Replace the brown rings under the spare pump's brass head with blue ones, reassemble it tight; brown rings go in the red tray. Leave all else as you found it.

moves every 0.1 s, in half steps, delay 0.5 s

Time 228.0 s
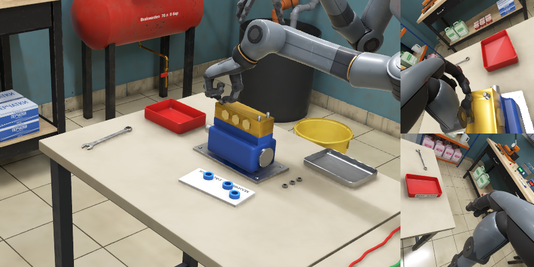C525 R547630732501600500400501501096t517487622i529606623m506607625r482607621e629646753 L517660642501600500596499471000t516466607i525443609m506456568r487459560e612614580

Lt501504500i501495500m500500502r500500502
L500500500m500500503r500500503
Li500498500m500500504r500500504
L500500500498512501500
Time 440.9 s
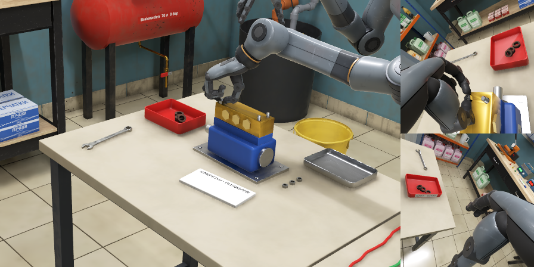C525 R547630732500600500400500501096t517487622i529606623m506607625r482607621e630646753 L517661642500600500595500469002t516467607i525443609m506456571r487460563e613617582

L499502503502602499500t500501500i500501500m500500502r500500501
L499502503502576499500i500499500r500500502
L498502501500536500500t500502500i500498500
L500500500500512500500t500503500i500497500
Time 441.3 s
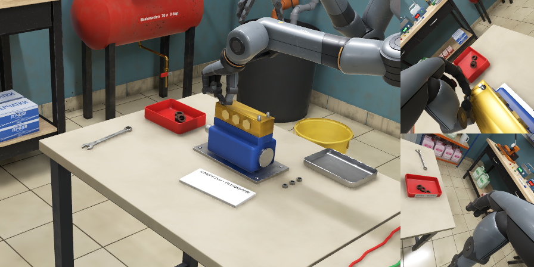C525 R547630732500600500400500501096t517487622i529606623m506607625r482607621e630646753 L517661643500600499551499414001t516467607i525443609m506456567r487460560e606605579

Lt500504500i500496500
Li500496500
Lt500501500i500496500m500500502r500500502
Lt501500500i500498500m500500504r500500504
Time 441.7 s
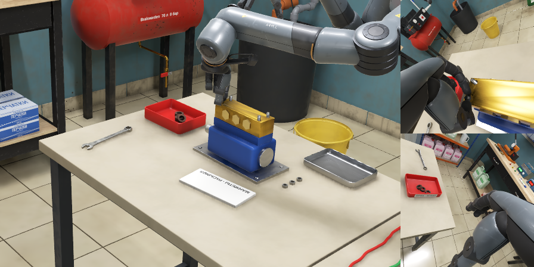C525 R546630732500600500400500501096t517487622i529606623m506607625r482607621e630646753 L517661643501600500495500400002t516468607i525443609m506456568r487460560e594603589

L500500500500474500500m500500505r500500504
L501500497498432501500m500500504r500500503
L503500493498408501500r500500502
L503500493500402500500
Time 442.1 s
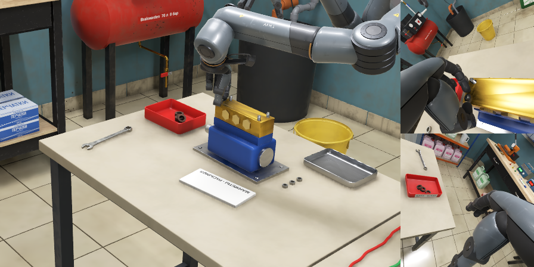C525 R547630732500600500400501501096t517487622i529606623m506607625r482607621e630646753 L517661643500600500489500401008t516472607i525438609m506456568r487460561e593603590

L502500499501402502500m500500501e561530473
L500500500501402502500e556550492
L500500500501402502500t501495500i500505500
L502500499500400500500
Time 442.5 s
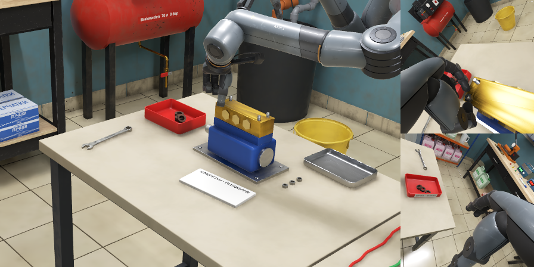C525 R546630732501600500400501501096t517487622i529606623m506607625r482607621e630646753 L516661643501600499522499402009t517471607i525436609m506456574r487460566e597604585

L502498499498400501500i499505500
L501498497498398501500t500501500i500505500
L502500499498416501500t500503500i500505500
L502502499498454501500i500505500
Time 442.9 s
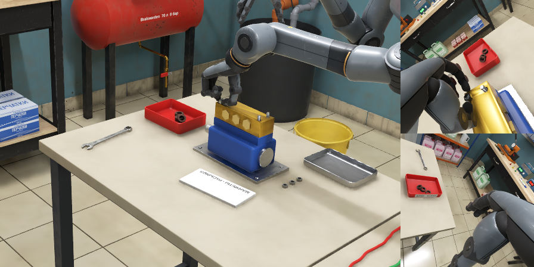C525 R546630732501600500400501501096t517487622i529606623m506607625r482607621e630646753 L517661642501600500581499441009t517471607i525436609m506456575r487460566e610609579

L502502499498504501500t500498499i500503498
L501502497497558499500t501489496i499509494m500500497r500500498
L499502498499590498500t502483492i499514489r500500497
L500502500500600500500t503482492i499517488m500500497
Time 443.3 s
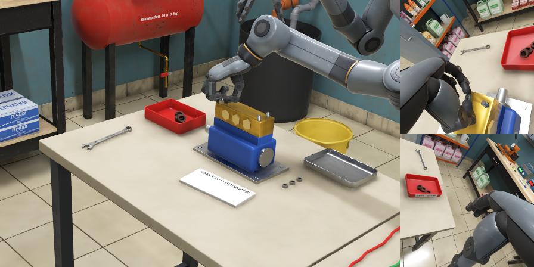C525 R547630732501600500400501501096t517487622i529606623m506607625r482607621e630646753 L517661642500600501599499510002t517468607i525443609m506456575r487460566e613621586

L498502501501602502500t503482492i499518487m500500497r500500497
L498502501500600500500m500500497r500500497
L500502500502598499500m500500497
L498502501502600499500m500500497r500500497
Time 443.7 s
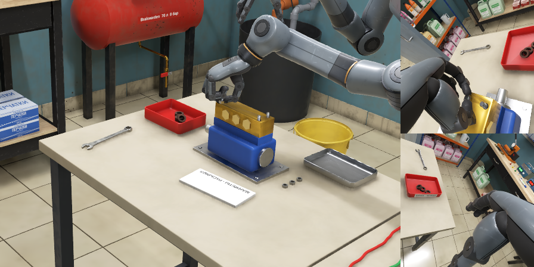C525 R546630732501600500400501501096t517487622i529606623m506607625r482607621e630646753 L517661642501600500600499494001t517468607i525444609m506456573r487460566e613622586

L498502501500600500500t501489495i499512492m500500499r500500499
L498502501501602502500t500498499i500502499m500500501r500500501
L498502501503588501500t500501500i500499500m500500502
L498502501502550499500t500502500i500498500
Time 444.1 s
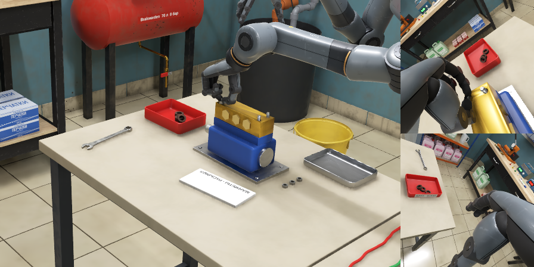C525 R547630732500600500400500501096t517487622i529606623m506607625r482607621e630646753 L517661643501600500570499428001t517467607i525444610m506456570r487460562e610609579

L500502500500502500500t500503500i500498500
L501502497500450500500t500504501i500497500
L501500495500414500500t500506500i501493499m500500502r500500502
L501500495500402500500t500503500m500500503r500500503
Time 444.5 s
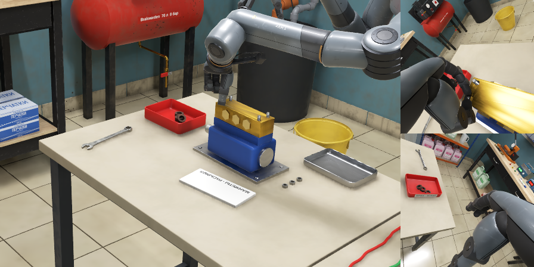C525 R547630732500600500400500501096t517487622i529606623m506607625r482607621e630646753 L517661643500600500504500400001t517467607i525443610m506456569r487460561e598604585

L502500499500402500500t500500501i501495499m500500504r500500504e561520466
L501500502500402500500t500499501i500499500e558546488
L500498500499400503500t500497500i500504500m500500502r500500502
L502498499499398503500t500495500
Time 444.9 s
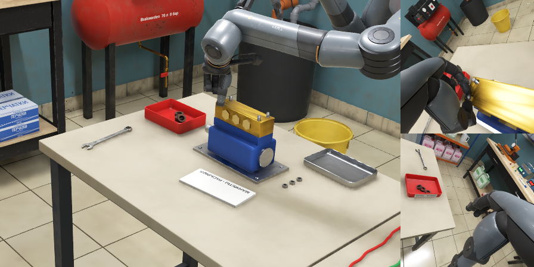C525 R546630732501600500400501501096t517487622i529606623m506607625r482607621e630646753 L516661643501600500516499401005t517470607i525440610m506456570r487460562e597605586

L502498496498398501500i500505500m500500501r500500501
L501500497498398501500i500505500
L500500500498410501500i500505500
L501500502498446501500t500504500i500505500
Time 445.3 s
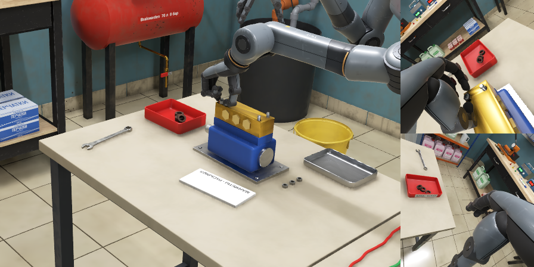C525 R546630732501600500400501501096t517487622i529606623m506607625r482607621e630645753 L517661642502600500578499438010t517472608i526435609m506456574r487460566e609609579

L500500500498494501500t501498498i500503498r500500499
L499502498497548499500m500500498r500500498
L500502500499586498500t501495498i500503498m500500497r500500497
L498502501500600500500t500496499
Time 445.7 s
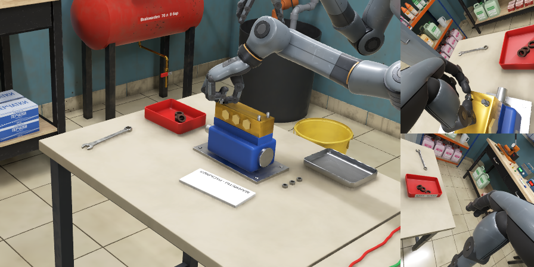C525 R547630732501600500400501501096t517487622i529606623m506607625r482607621e630645753 L517661642500600501600500507003t517468608i525441609m506456575r487460567e614622586

L498502501500602500500i500505498m500500498
L498502501502602499500t500496499i499506497m500500498r500500499
L498502501502602499500r500499499
L498502501502600499500t501495499i499507497r500499498
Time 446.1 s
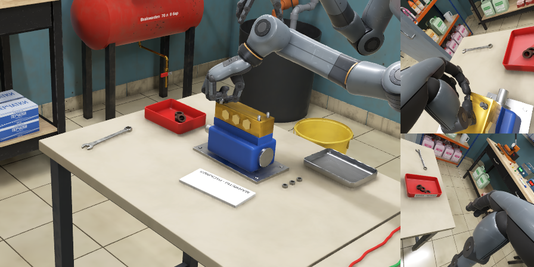C525 R546630732501600500400501501096t517487622i529606623m506607625r482607621e630646753 L517661642500600500600500498002t518468607i525442608m506456574r487460565e614623588

L498502501503602501500t501496499i500505498r500500499
L498502501503604501500t500499500i500501500r500501501
L498502501502590499500t500501500i500499500m500500501
L498502501500554500500t500502500i500498500
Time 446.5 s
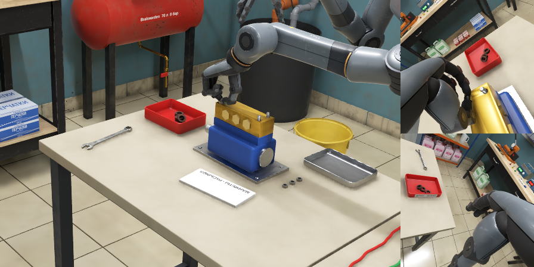C525 R547630732500600500400500501096t517487622i529606623m506607625r482607621e630646753 L517661643501600500577499437002t517468607i525443609m506456571r487460564e610610579

L498502501500520500500t500503500i500498500
Lt500503500i500497500
Lt500503500i500497500
L503498501t500501500
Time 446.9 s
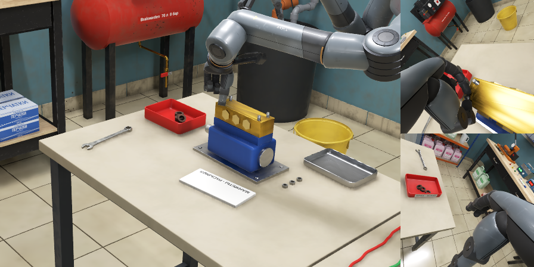C525 R547630732500600500400500501096t517487622i529606623m506607625r482607621e630646753 L517661643500600500506500400002t517467607i525442609m506456570r487460563e598605585

Li500497500m500500501r500500501
L500500500m500500502r500500502
L499500498500488500500t500500501m500500503r500500502
L499500498500450500500r500500502
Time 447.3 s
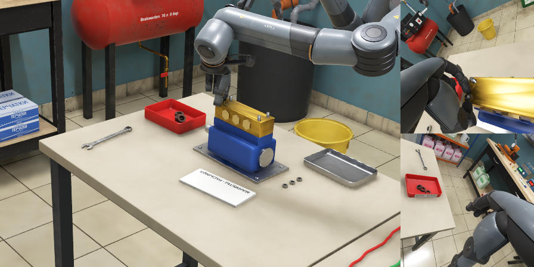C525 R546630732501600500400501501096t517487622i529606623m506607625r482607621e630646753 L516661643500600500490500400006t517470607i525439609m506456571r487460564e593604590

L501500497499416498500
L502500496500404500500m500500501
L502500496501402502500
L502500499501404502500
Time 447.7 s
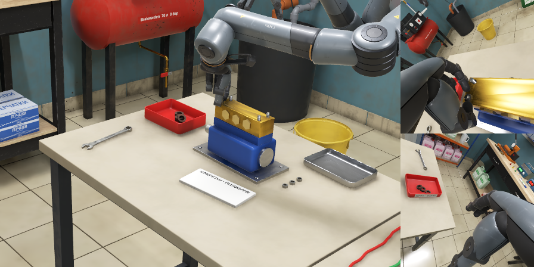C525 R546630732501600500400501501096t517487622i529606623m506607625r482607621e630646753 L516661643500600500491500400008t517471607i525436609m506456573r487460565e593604590

L501498502500404500500t501498500i500503500e542538496
L501498502500400500500t500496500i499505500
L502500499499400503500
L503500498499398503500t500497500i500505500
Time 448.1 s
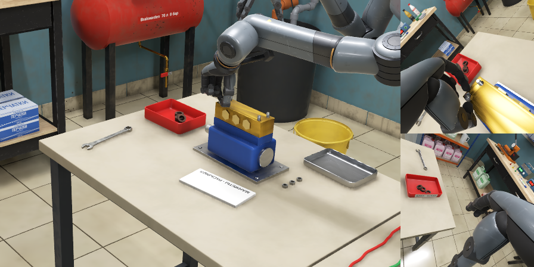C525 R547630732501600500400501501096t517487622i529606623m506607625r482607621e630646753 L516661642501600500549499413009t517471608i526436609m506456575r487460566e603606581

L502498499498404501500t500501500i499505500
L500498500498438501500t500502500i500501500
L500500500498482501500t501495497i500506496m500500499r500500499
L500502500497538499500t502488494i499510492m500500497r500500497
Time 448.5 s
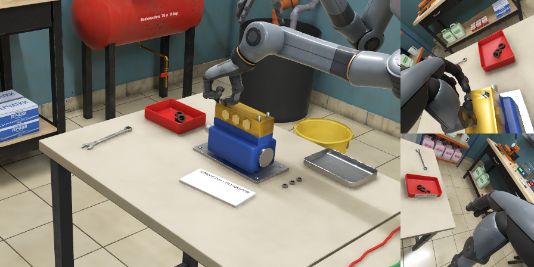C525 R546630732501600500400501501096t517487622i529606623m506607625r482607621e630646753 L517661642501600501594499467005t517469608i525439609m506456575r487460566e612613579

L498502501499582498500t502490495i500509494
L498502501500598500500t502488495i499511494m500500497r500500497
L498502501501602502500m500500497r500500497
L498502501502600499500i499512493m500500497
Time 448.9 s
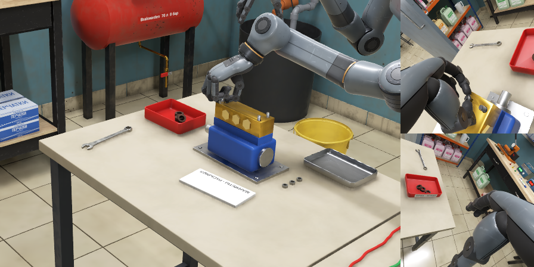C525 R546630732501600500400501501096t517487622i529606623m506607625r482607621e630646753 L517661642500600501598500521003t517469608i525443609m506456575r487460566e612623589

L498502501502598499500t502488495m500500497r500500497
L498502501500596500500
L498502501500596500500i499512493m500500498r500499499
L498502501502598499500t501495498i500505497m500500499
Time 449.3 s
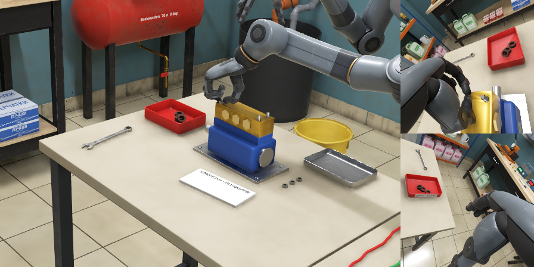C525 R547630732500600500400500501096t517487622i529606623m506607625r482607621e630646753 L517661642500600500593500464001t517467607i525443608m506456571r487460563e613616582

L498502501503598501500t500501500i500499500m500500501r500500501
L499502503503570501500t500502500
L498500501502530499500t499503500i500498500
L500500500499508498500t499503500i500497500
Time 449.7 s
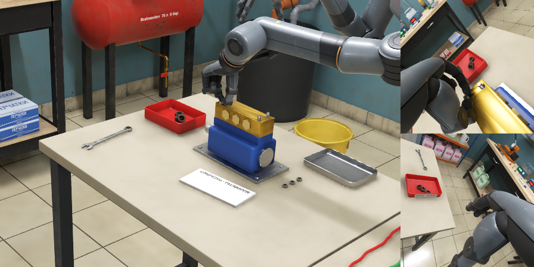C525 R547630732500600500400500501096t517487622i529606623m506607625r482607621e630646753 L517661643500600499547499412001t518467607i525443609m506456568r487460560e606605579

Lt500504500i501496500
Lt500502500
Li500497500m500500503r500500503
L501500502500498500500t500500501i500498500m500500504r500500504
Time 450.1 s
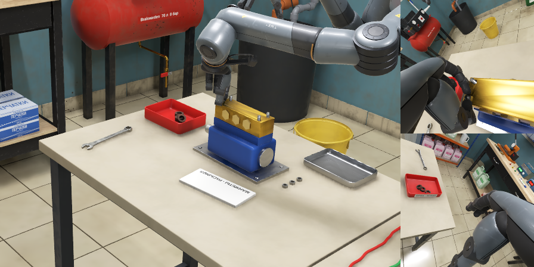C525 R546630732500600500400500501096t517487622i529606623m506607625r482607621e630646753 L517661643500600500493500400002t518468607i525442609m506456568r487459560e594603589

L500500500500466500500m500500504r500500505
L500500496500426500500m500500503
L500500493498406501500m500500502
L502500496498402501500r500500501
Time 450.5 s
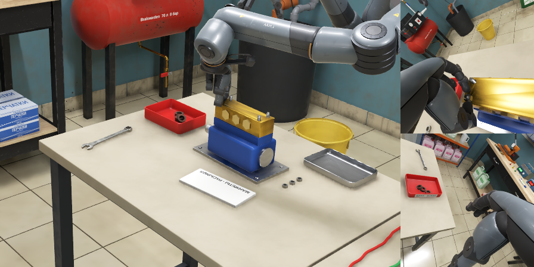C525 R546630732501600500400501501096t517487622i529606623m506607625r482607621e630646753 L517661643501600500490500401008t517471607i525438609m506456569r487460561e593603590

L503500498501402502500m500500501e562532474
L502500499501402502500
L500500500501402502500t500495500i499505500
L502498499499400503500
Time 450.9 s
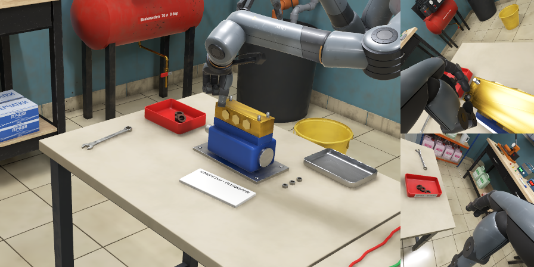C525 R546630732501600500400501501096t517487622i529606623m506607625r482607621e630646753 L516661643501600499525499403008t517471607i525437609m506456574r487460566e598604585

L503498498499398503500
L502498499498398501500t500498500i499505500
L500500500498424501500t500503500i500501500
L500500500498462501500t501499498i500503498m500500499r500500499
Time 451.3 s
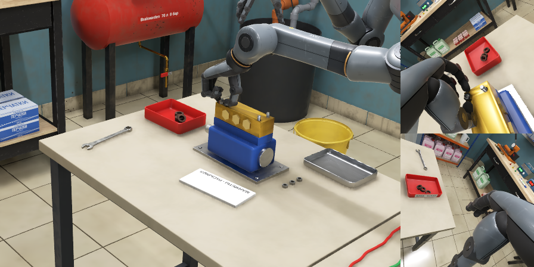C525 R546630732501600500400501501096t517487622i529606623m506607625r482607621e630645753 L517661642501600500583499444008t517471608i525437609m506456575r487460566e610609578

L499502498498516501500m500500498r500500498
L499502498500568500500t501496499i500504499m500500497
L499502498500594500500t500495499r500500498
L499502498500602500500i500505498m500500498
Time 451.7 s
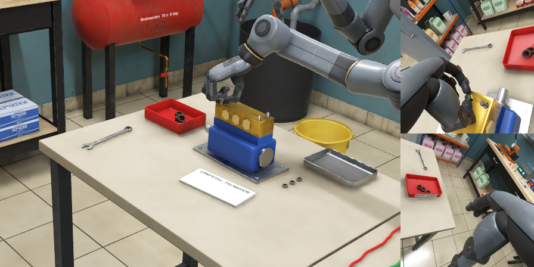C525 R547630732501600500400501501096t517487622i529606623m506607625r482607621e630645753 L517661642500600501599500513002t517467608i525442609m506456575r487460566e613621586

L498504501500602500500t500495499i499506497m500500498r500499498
L498504501502598499500t500495498i499507496
L498504501502598499500t500494498i499508496
L496502500502600499500
